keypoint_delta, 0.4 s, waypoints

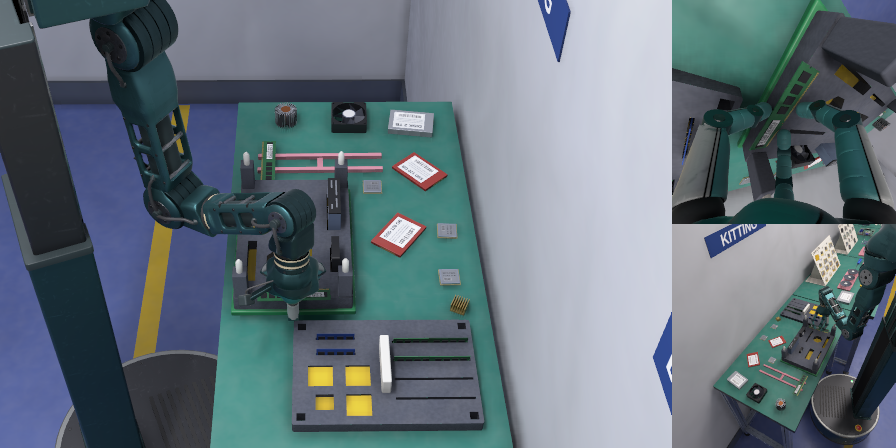R -63 1295 1109, -1 89 45, -2 -45 89, 34, tips 0 -26 152, 22 13 153, -22 13 152. Base. Camera 1351, 1 71 70, 100 -1 0

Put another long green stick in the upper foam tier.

R498477566503503399503549402t500501500i498499500m501500500 B500500500
